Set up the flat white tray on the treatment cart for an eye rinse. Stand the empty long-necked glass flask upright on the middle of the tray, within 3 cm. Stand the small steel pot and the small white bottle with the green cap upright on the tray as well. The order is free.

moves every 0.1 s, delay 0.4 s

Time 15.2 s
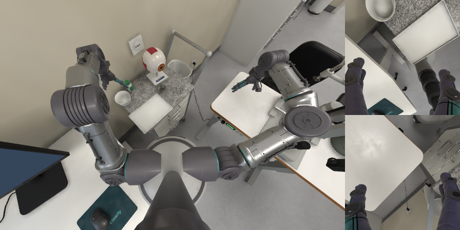C569 R583622326500600500400500495083t500450596i508549597m492549597e588582271 L431617325500600500600500505083t500550596i508451597m492451597e449562274

hold
R500502500 L500502500
R500507500e500507500 L500507500e500507500
R500513500e500514500 L500513500e500515500
R500518500e500519500 L500519499e500519500
R500523499e501521500 L500523499e500520500
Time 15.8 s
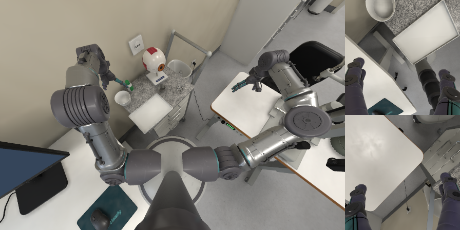C569 R583622326500600500400500495083t500450596i508549597m492549597e588582271 L431617325500600500600500505083t500550596i508451597m492451597e449562274

R500525499e501522500 L500525500e500521501
R500522500e500521500 L500522500e500521501
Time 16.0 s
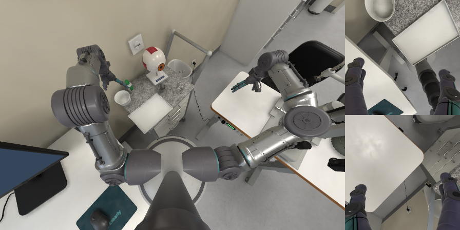C569 R583623326500600500400500495083t500450596i508549597m492549597e588582271 L431618325500600500600500505083t500550596i508451597m492451597e449562274

R500520500e500520500 L500519500e500520500
R500519500e500520500 L500519500e500520500
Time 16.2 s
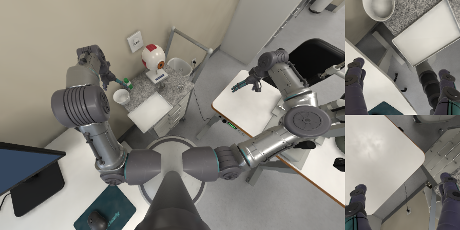C569 R586617327500600500400500496083t500450596i508549597m492549597e590576272 L434613328500600500600500504083t500550596i508451597m492451597e451556276

R500519500e500520500 L500519500e500520500
R500519500e500520500 L500519500e500520500
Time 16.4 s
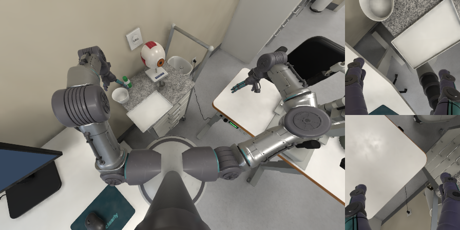C569 R585620330500600500400500495083t500450596i508549597m492549597e590578275 L433615329500600500600500505083t500550596i508451597m492451597e450557278

R499519500e500520500 L500520499e500520500
R499519499e500520500 L500520499e500520500
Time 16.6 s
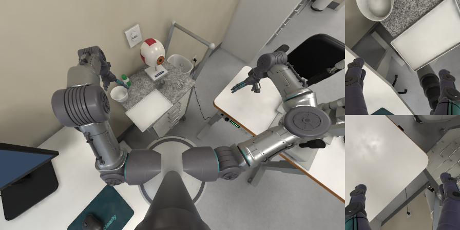C569 R588622328500600500400500496083t500450596i508549597m492549597e593579272 L436617328500600500600500504083t500550596i508451597m492451597e453559277

R500519499e500520500 L500519500e500520500
R500520500e500520500 L500519500e500520500
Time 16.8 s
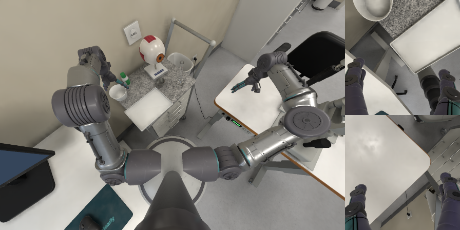C568 R584621331500600500400500497083t500450596i508549597m492549597e588579276 L432617333500600500600500503083t500550596i508451597m492451597e449559282

R500518500e499519500 L500517500e500520499
R500512500e498516500 L499512500e500518499
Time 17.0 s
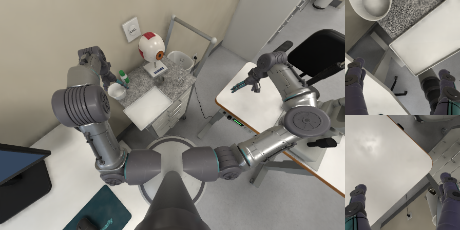C569 R588620331500600500400500495083t500450596i508549597m492549597e594578275 L436615329500600500600500505083t500550596i508451597m492451597e454557278

hold
hold
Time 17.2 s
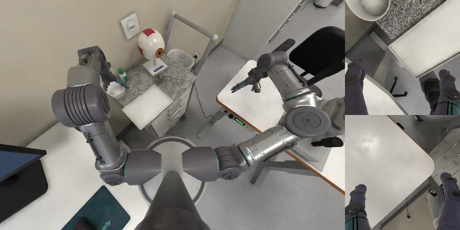C569 R585624327500600500400500496083t500450596i508549597m492549597e590581271 L433619326500600500600500504083t500550596i508451597m492451597e450561275

hold
hold
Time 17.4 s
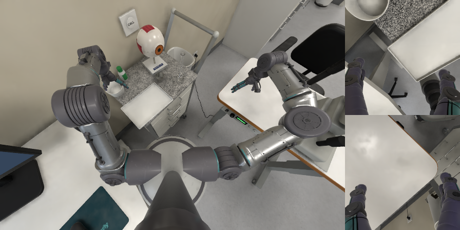C569 R585618332500600500400500496083t500450596i508549597m492549597e591577277 L434613331500600500600500505083t500550596i508451597m492451597e451557280

hold
L503502502501500500500t500499500i500502500m500502500
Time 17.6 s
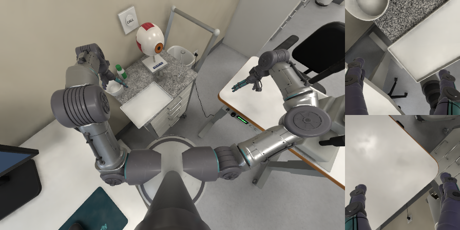C568 R583614325500600500400500497083t500450596i508549597m492549597e588575269 L431610326500600500600500504083t500550596i508451597m492451597e449555274

L507504507503501500500t500497500
L513508513506502499500t500487504i500510503m500510503
L518511519509502499500t500499500i500501500m500501500
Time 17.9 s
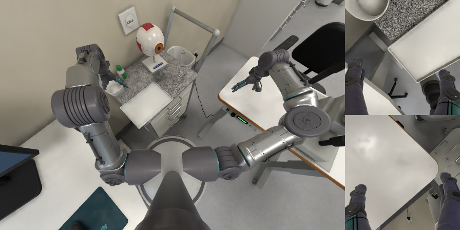C568 R583615325500600500400500497083t500450596i508549597m492549597e588575269 L431610326500600500600500504083t500550596i508451597m492451597e449555274

L524515526512503499500t500495501i500504501m500504501
L529518531515504498500t500480501i500516502m500516502
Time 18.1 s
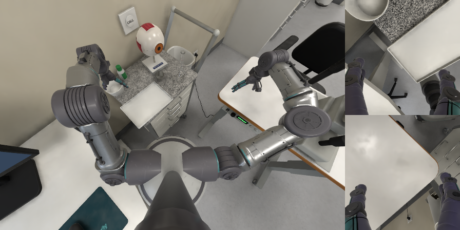C568 R583615325500600500400500497083t500450596i508549597m492549597e588575269 L432610326500600501600500504083t500550596i508451597m492451597e449555274

L532519534516504498500t500501499i500499499m500499499
L534520535516504499500t500489501i500509501m500509501
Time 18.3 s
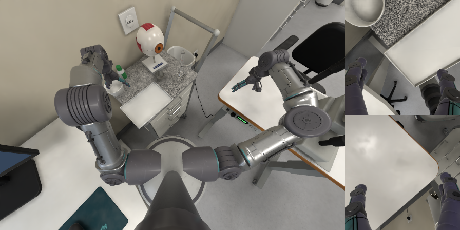C568 R583615325500600500400500497083t500450596i508549597m492549597e588575269 L435612329501600505600499502081t500546597i508454597m492454597e450556275

L534520536517504499500t500513497i500491497m500491497
L533520536517504499500i500493498m500493498
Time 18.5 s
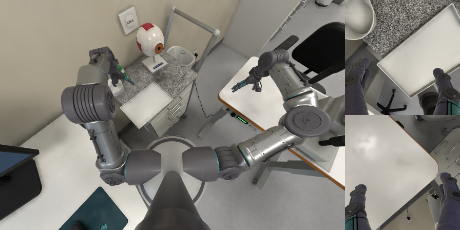C568 R583615325500600500400500497083t500450596i508549597m492549597e588575269 L440615335502599514600499500077t500544598i508456598m492456598e452557277

L532520535516504499500
L531519533516504500500
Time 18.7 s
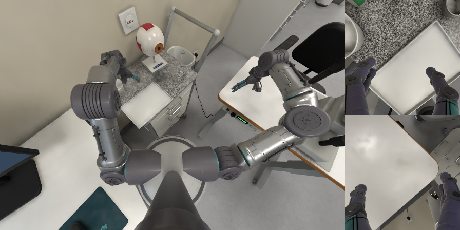C568 R583615325500600500400500497083t500450596i508549597m492549597e588575269 L447620342504597525600497496058t500533599i508464599m492464599e454559280

L526517527514503500500
L520514521511502500500
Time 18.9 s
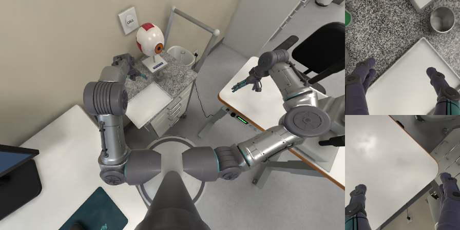C568 R583615325500600500400500497083t500450596i508549597m492549597e588575269 L455624351505593537600497493062t500536599i508463599m492463599e457563283

L514509515507501500500
L508505509504501500500
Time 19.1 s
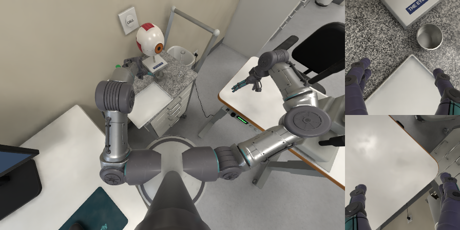C568 R583615325500600500400500497083t500450596i508549597m492549597e588575269 L462629359507587548599498489077t500545597i508456597m492456597e460568287

L503502504
hold
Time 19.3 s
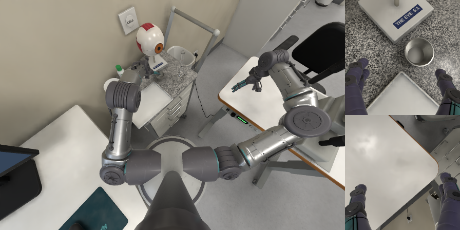C568 R583615325500600500400500497083t500450596i508549597m492549597e588575269 L468633365508582557599499487080t500546596i508455597m492455597e462574290

L500500499
hold
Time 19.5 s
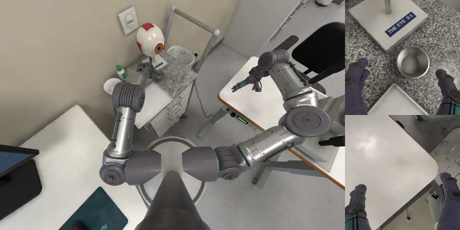C568 R583615325500600500400500497083t500450596i508549597m492549597e588575269 L472635369509578562599500486080t500546596i508455597m492455597e464577292

hold
L502500498
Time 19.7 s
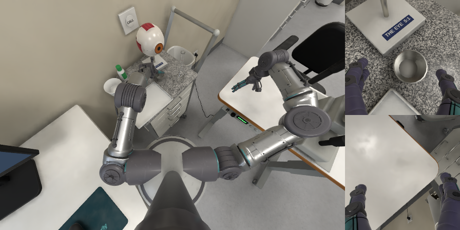C568 R583615325500600500400500497083t500450596i508549597m492549597e588575269 L473635370509577563599500485080t500546596i508455597m492455597e464579293

L505501497
L507506498
L508512500
L506518503
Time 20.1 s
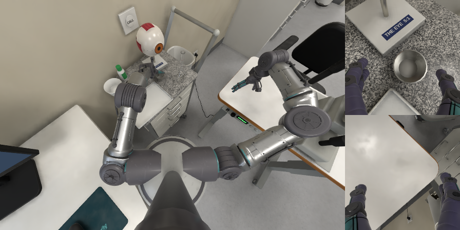C568 R583615325500600500400500497083t500450596i508549597m492549597e588575269 L473635370509577563599500485080t500546596i508455597m492455597e464579293

L503521506500501500500t500498500i500501500m500501500
L502520507t500494500i500505500m500505500
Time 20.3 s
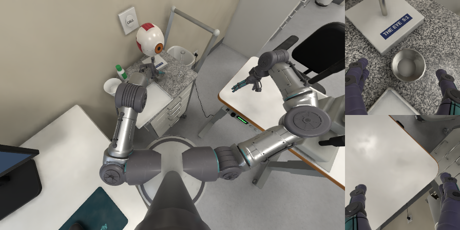C568 R583615325500600500400500497083t500450596i508549597m492549597e588575269 L474636369509577563599500485080t500546596i508455597m492455597e465578292

L501517506t500495500
L501511504t500496500i500504500m500504500
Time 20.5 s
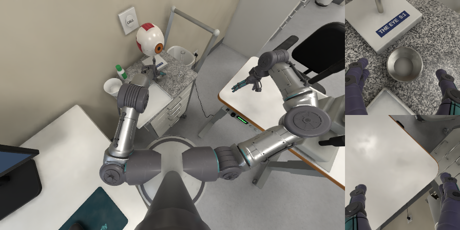C568 R583615325500600500400500497083t500450596i508549597m492549597e588575269 L476638369509577563599500485080t500546596i508455597m492455597e466580293

L500506502t500496500i500504500m500504500
Lt500493500i500507500m500507500
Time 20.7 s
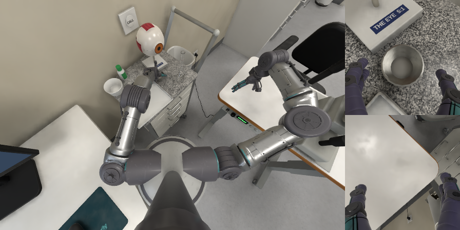C568 R583615325500600500400500497083t500450596i508549597m492549597e588575269 L476643371510577563599500484080t500546596i508455597m492455597e467584295

L500500500501499500500t500491500i500510500m500510500
Lt500492500i500511500m500511500
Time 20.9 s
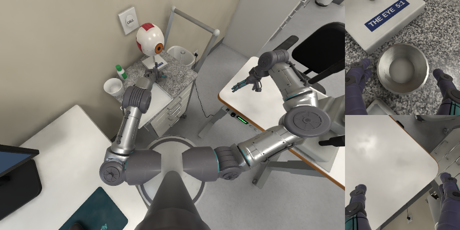C568 R583615325500600500400500497083t500450596i508549597m492549597e588575269 L477647372510577563599500484072t500542596i508459597m492459597e467588296

Lt500493500i500509500m500509500
Lt500495500i500504500m500504500
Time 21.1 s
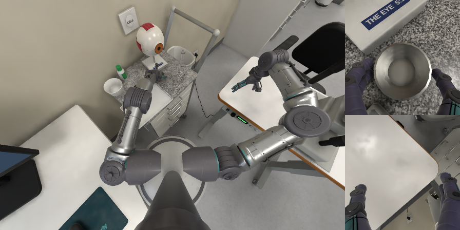C568 R583615325500600500400500497083t500450596i508549597m492549597e588575269 L477649373510577563599500484069t500540596i508460597m492460597e467590296

Lt500504500i500501500m500501500
Lt500498500i500505499m500504499
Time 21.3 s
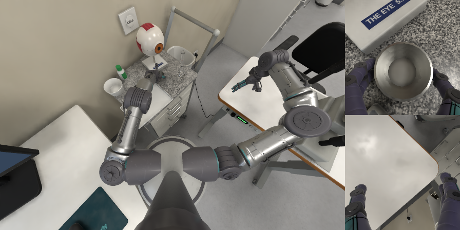C568 R583615325500600500400500497083t500450596i508549597m492549597e588575269 L477649373510577563599500485059t500535596i508465597m492465597e467590296

Lt500492500i500509499m500508499
Lt500488499i500509499m500509499
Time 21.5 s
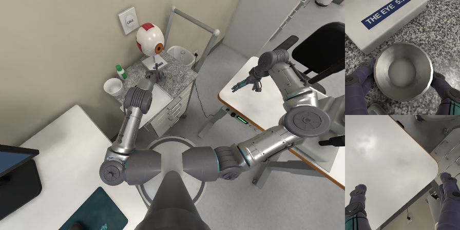C568 R583615325500600500400500497083t500450596i508549597m492549597e588575269 L477649373509577564599500485050t500532596i508470597m492472597e467590296

Lt500488499i500511499m500511499
Lt500486499i500512499m500512499
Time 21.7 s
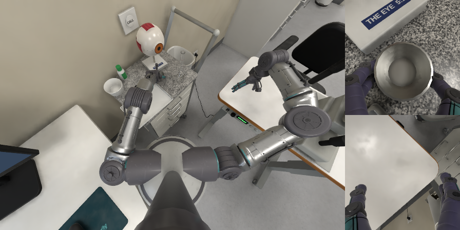C568 R583615325500600500400500497083t500450596i508549597m492549597e588575269 L477649373509577564599500485052t500534596i508470597m492472597e467590296

L500498499i500513499
L500497499
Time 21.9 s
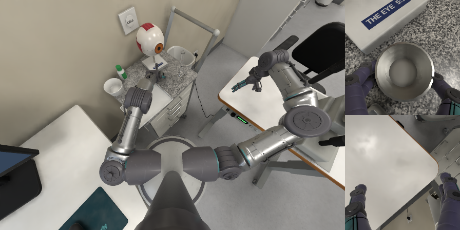C568 R583615325500600500400500497083t500450596i508549597m492549597e588575269 L477649373509577564599500485049t500533596i508471597m492473597e467590296

L499493495
L498488490
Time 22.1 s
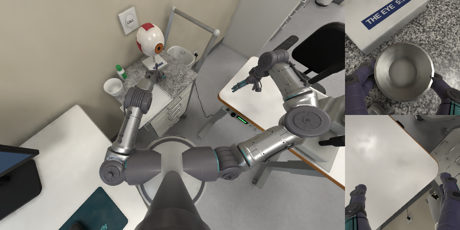C568 R583615325500600500400500497083t500450596i508549597m492549597e588575269 L477649373509577564599500485048t500532596i508471597m492474597e467590296

L497484483
L496483475
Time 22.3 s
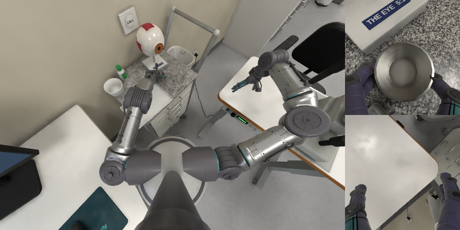C568 R583615325500600500400500497083t500450596i508549597m492549597e588575269 L477648372509577564599500485048t500532596i508472597m492474597e467590296

L494485467499499500500
L491490463
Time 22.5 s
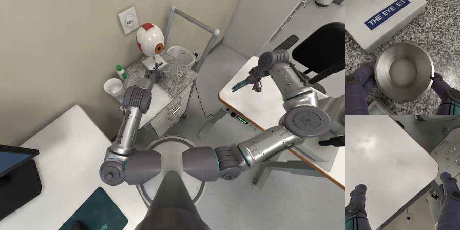C568 R583615325500600500400500497083t500450596i508549597m492549597e588575269 L477646371509577564599500485048t500532596i508472597m492474597e467588296

L489499465500499500500
L487507470500498500500
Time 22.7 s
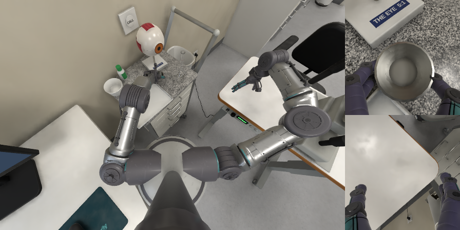C568 R583615325500600500400500497083t500450596i508549597m492549597e588575269 L476643367509577564599500485048t500532596i508472597m492474597e466582294

L488512479
L490515487500498500500
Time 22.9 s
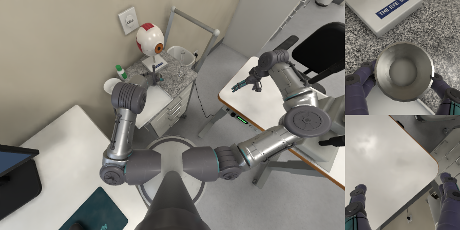C568 R583615325500600500400500497083t500450596i508549597m492549597e588575269 L474640359509577563599500486048t500532596i508472597m492474597e465574290

L493514493
L496511498
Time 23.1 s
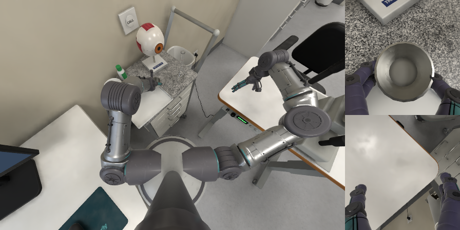C568 R583615325500600500400500497083t500450596i508549597m492549597e588575269 L471640352508577564599500487048t500532596i508472597m492474597e462568287

L498507500
L499503500
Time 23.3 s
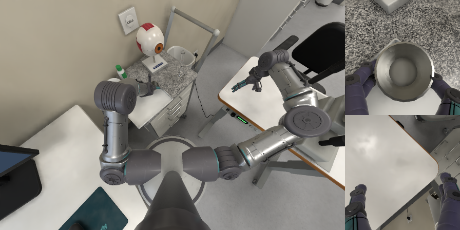C568 R583615325500600500400500497083t500450596i508549597m492549597e588575269 L469643348508577564599500488048t500532596i508472597m492474597e459567286

hold
hold
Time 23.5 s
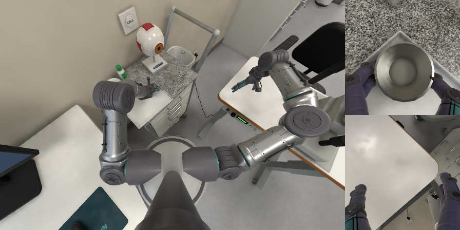C568 R583615325500600500400500497083t500450596i508549597m492549597e588575269 L468646346507577564599500489048t500532596i508472597m492474597e458568287

L500500500500499500500t500490499i500509499m500508498
Lt500497500i500503500m500503500
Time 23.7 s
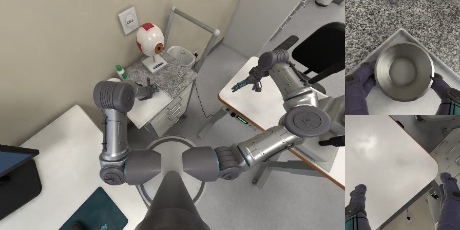C568 R583615325500600500400500497083t500450596i508549597m492549597e588575269 L467648347507577564599500489048t500532596i508472597m492474597e457569288

Lt500501500i500499500m500499500
hold
Lt500501500i500499500m500499500
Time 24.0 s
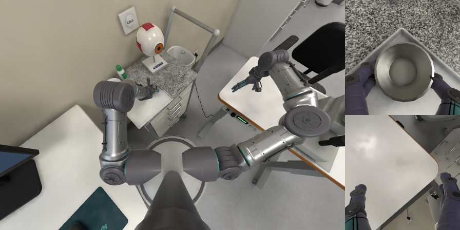C568 R583615325500600500400500497083t500450596i508549597m492549597e588575269 L467648347507577564599500489048t500532596i508472597m492474597e457569288

Li500499500m500499500
L500496499t500503500i500497500m500497500
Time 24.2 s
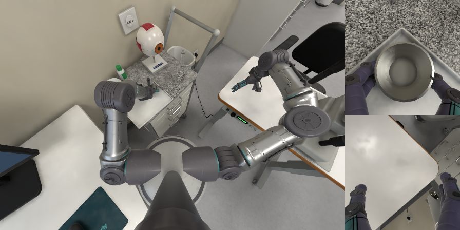C568 R583615325500600500400500497083t500450596i508549597m492549597e588575269 L467648347506577564599500490049t500533596i508471597m492474597e457569288

L500491499t500507500i500494500m500492500
L500484498t500509500i500491500m500488500
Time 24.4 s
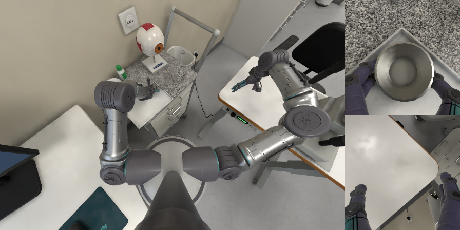C568 R583615325500600500400500497083t500450596i508549597m492549597e588575269 L467648347506577564599500490051t500534596i508470597m492473597e457569288

L500478497t500503501i500499500m500497500
L500475497t500499500i500499500m500497500
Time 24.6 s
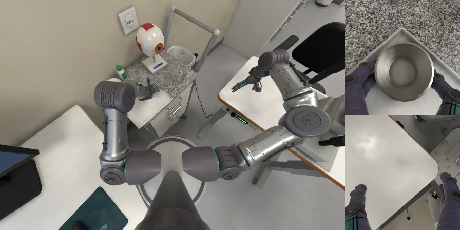C568 R583615325500600500400500497083t500450596i508549597m492549597e588575269 L467648347506577564599500490052t500534596i508469597m492472597e457569288

L499476498t500501500i500497500m500496500
L499482498t500506500i500492500m500492500
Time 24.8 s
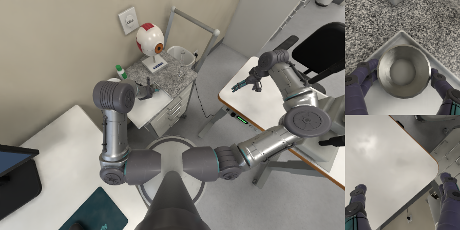C568 R583615325500600500400500497083t500450596i508549597m492549597e588575269 L467645346506577564599500490060t500538596i508466597m492468597e458568287

L500489499t500510500i500489500m500490500
L500495500i500490499m500490499
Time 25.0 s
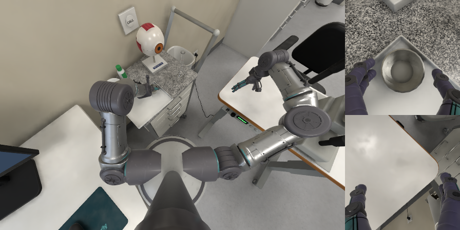C568 R583615325500600500400500497083t500450596i508549597m492549597e588575269 L467640346506577564599500490066t500541596i508464597m492464597e458565284

L500498500
hold
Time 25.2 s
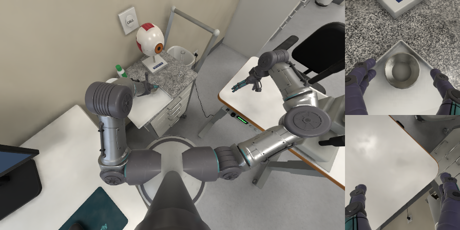C568 R583615325500600500400500497083t500450596i508549597m492549597e588575269 L467635345506577564599500490067t500540596i508462597m492462597e459561281

Li500499500
hold
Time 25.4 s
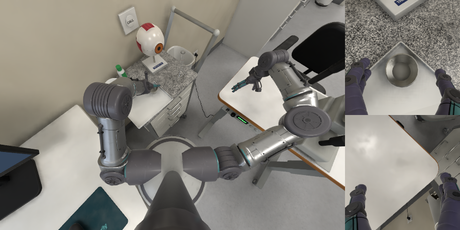C568 R583615325500600500400500497083t500450596i508549597m492549597e588575269 L467633345506577564599500490081t500547597i508455597m492455597e459560280

L502500501
L505500502501502500500
L510499504503505499500
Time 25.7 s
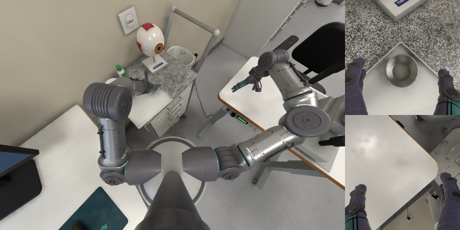C568 R583615325500600500400500497083t500450596i508549597m492549597e588575269 L467633345506577564599500490083t500550596i508451596m492450596e459560279

L515499507505507499500
L521500509507510499500
L526499511508512498500
